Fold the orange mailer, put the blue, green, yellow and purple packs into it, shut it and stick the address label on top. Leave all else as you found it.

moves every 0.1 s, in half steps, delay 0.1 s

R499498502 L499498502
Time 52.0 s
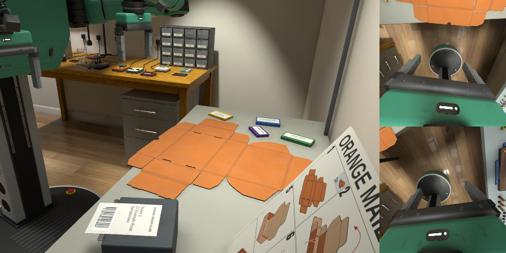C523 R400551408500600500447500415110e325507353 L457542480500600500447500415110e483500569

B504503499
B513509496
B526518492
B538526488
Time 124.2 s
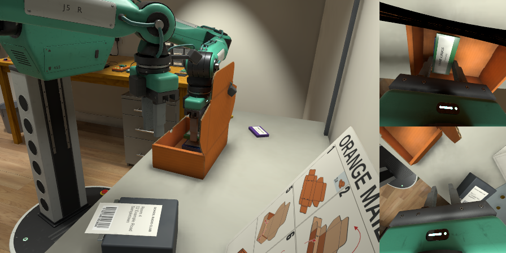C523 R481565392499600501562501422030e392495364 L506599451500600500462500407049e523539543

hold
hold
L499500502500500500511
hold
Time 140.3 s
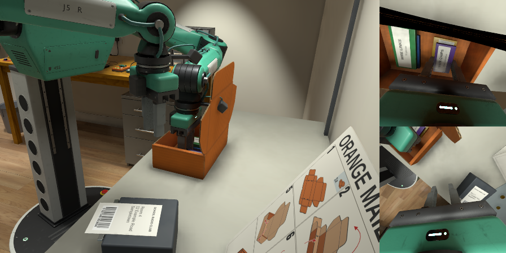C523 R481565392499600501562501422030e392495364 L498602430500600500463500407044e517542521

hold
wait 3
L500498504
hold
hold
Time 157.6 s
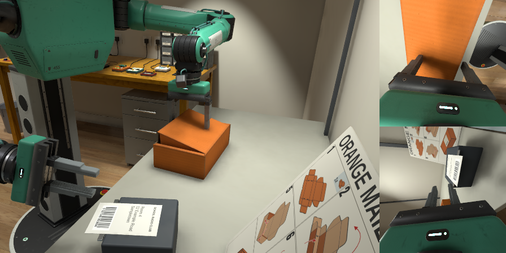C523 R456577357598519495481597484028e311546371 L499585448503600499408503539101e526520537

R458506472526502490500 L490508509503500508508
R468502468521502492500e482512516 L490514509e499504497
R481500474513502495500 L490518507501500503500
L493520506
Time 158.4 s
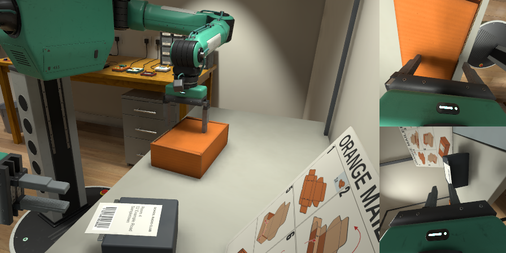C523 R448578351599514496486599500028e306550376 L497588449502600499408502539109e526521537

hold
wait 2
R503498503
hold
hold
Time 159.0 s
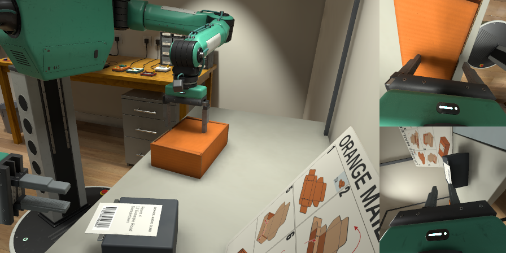C523 R449578351599514496486599500028e307550376 L497588449502600499408502539109e526521537

hold
L498484505
L504456506502500505460
L531436509501500503460
L561436516501500503460
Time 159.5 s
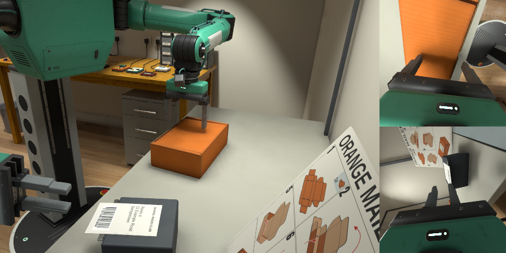C523 R449578350599514496486599501028e306550376 L500581449501600500408501539081e526518539

L582452521501500503460
L588470519500500500460
L570480516500500500460e503484519
L548482510500500500478
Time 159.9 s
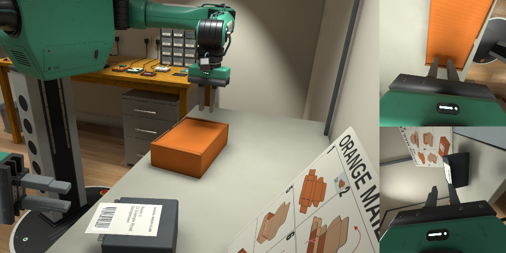C523 R449578351599514496486599500028e306550376 L516574453499600501408499539001e527514545

L522488505
L506496505
R499498502
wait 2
R511516500
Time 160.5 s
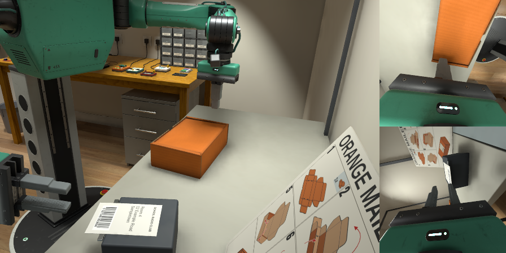C523 R449578351599514496486599500028e307550376 L519573453500600501408499539000e528513546

R525532498
R538538497e544528489
R545530498e549520484
R545518498e548514482
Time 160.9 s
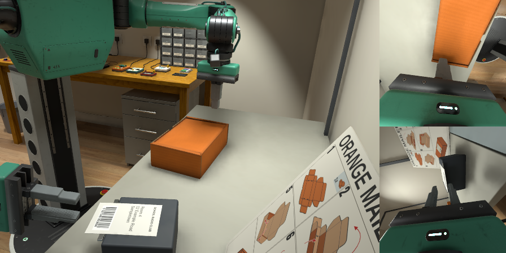C523 R455585350599514497486599500028e314555375 L519573453500600501408499539000e528513546

R539508500e542508484
R523500502
hold
R499498502
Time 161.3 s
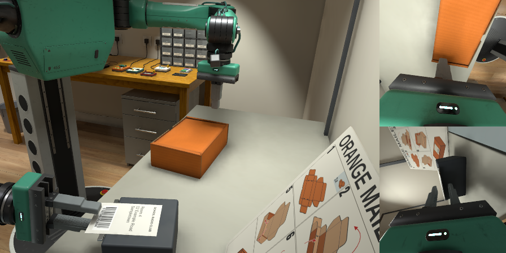C523 R462587349599514497486599500028e319556373 L519573453500600501408499539000e528513546

R497498501500500500472
R499498502
hold
hold
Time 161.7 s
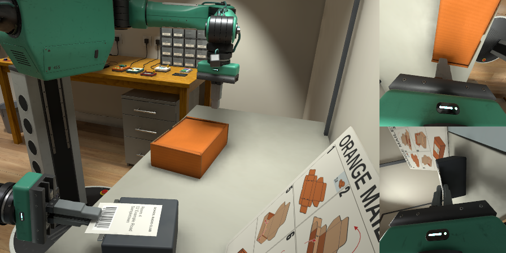C523 R462586349599513497487599500000e319556373 L519573454500600501408499539000e528513546

hold
hold
hold
R488484503
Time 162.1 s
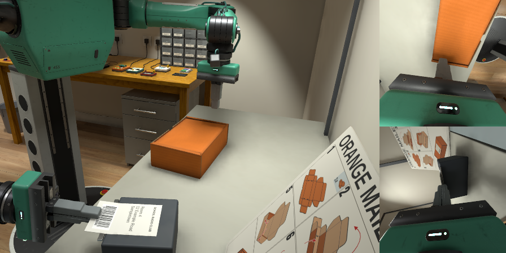C523 R462586349599512497488599501000e319556373 L519573454500600501408499539000e528513546

R477460507500502504500
R471430526500504504500
R478416554499506502500
R506426584499508502500
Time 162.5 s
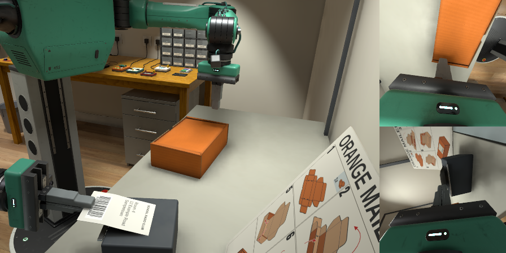C523 R458576352599514495486599501000e313548372 L519573453500600501408499539000e528513546

R534448605499510502500
R549462616501510503500
R553466618501510503500
R550468619499510502500
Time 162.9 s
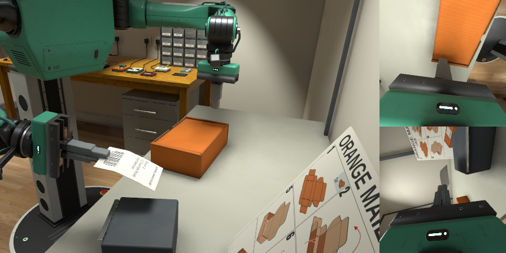C523 R465566373598516488484599503000e320555372 L519573454499600501408499539000e528513546

R550470619499512502500
R548470618499514502500
R548472618501514503500e625594545
R548482618501516503500e633590559
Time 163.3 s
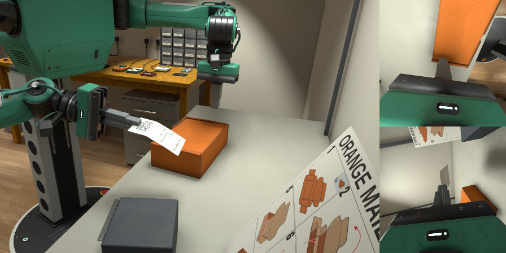C523 R476559397596517478483599504000e342575379 L519573454500600501408499539000e528513546

R548496618501516503500e633588579
R545524614501516503500e614586599
R541548606501518503500e590578608
R535556599499516502500e569564605
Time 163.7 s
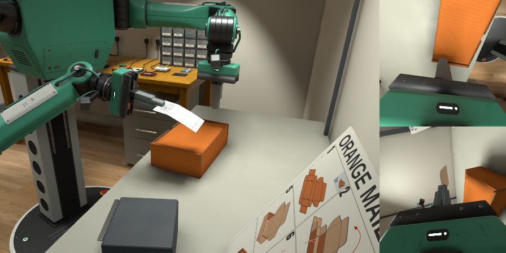C523 R486561421593520468482598507000e365593398 L519573454500600501408499539000e528513546

R532548591499512502500e556548595
R526528570499506502500e543530570
R517510549500504500500e532516545
R506502525500502500500e519506522
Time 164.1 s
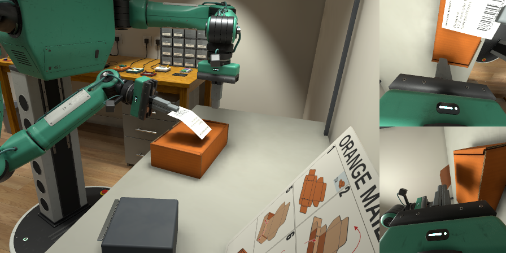C523 R492569438589521460481598508000e375600413 L519573454499600501408499539000e528513546

hold
hold
hold
hold
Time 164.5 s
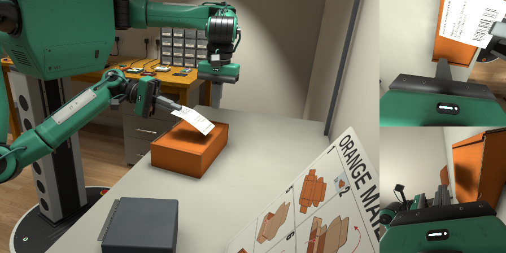C523 R493570440589521460481598508000e376600414 L519573454499600501408499539000e528513546

hold
hold
R496498498
hold
R496498498
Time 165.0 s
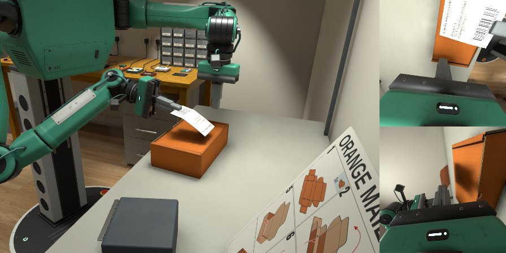C523 R493569440589521460481598508000e375600414 L519573454499600501408499539000e528513546

hold
hold
hold
R497520501 L490502478
R496540500 L482506452
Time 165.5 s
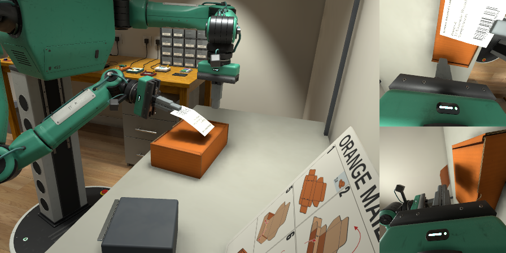C523 R493571440589521460481598508000e374600414 L519573453499600501408499539000e527514545

R491552500e471506502 L471512428500502500500
R488550503e471504500 L468516414498504499500
R488544503 L468528416498504499500
R490536502 L473540427
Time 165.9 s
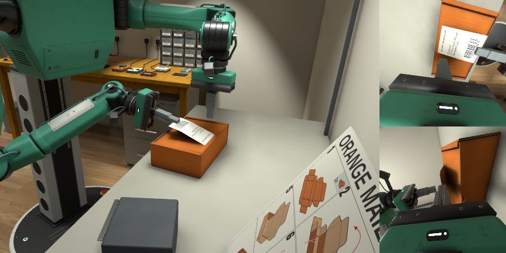C523 R491581440589521460481598508000e368602415 L513577436499600500409499541000e524516529

R495520502 L484550458501502498500e483522451
L492550483
L498540499
L499528502
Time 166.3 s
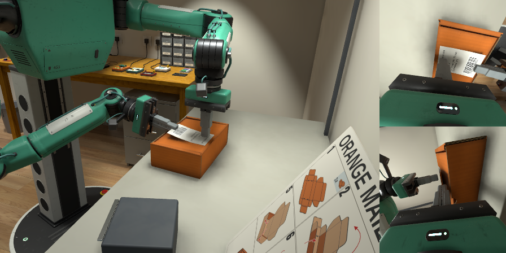C523 R491584440589521460481598508000e366602416 L511587430500600501409499541000e522521522

L499514502
hold
hold
R497496503500500500512
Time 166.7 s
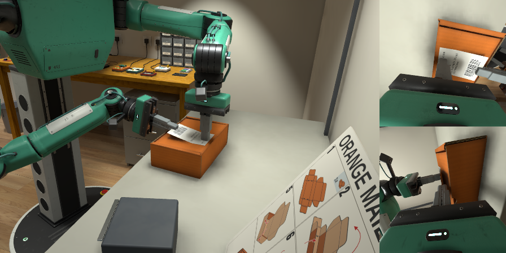C523 R491584440589521460481598509000e366602416 L511588430500600500409500542000e522521522

R494494504
R477494512
R461496518e478504501
R453502521e471504502
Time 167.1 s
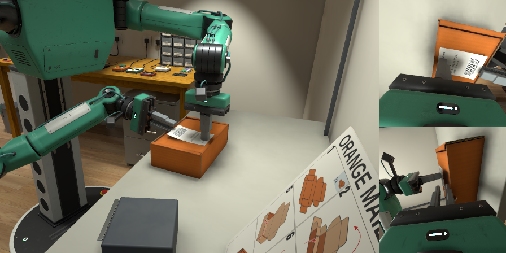C523 R486583442589521460481598509012e364603417 L511588430500600500409500542000e522521522

R456510520
R471530511
R490544502
R509536495e496500498
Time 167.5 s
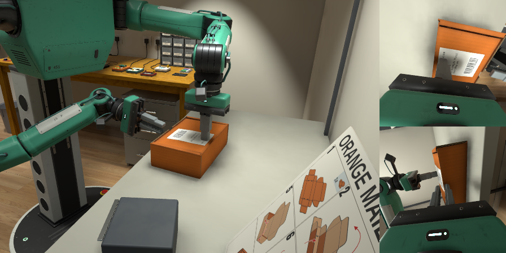C523 R481588445589520460481598509012e357604418 L511588430500600500409500542000e522521522

R516520494e510496493 L497508503
R513506495 L480510511
L458510521
L439512530501500503500
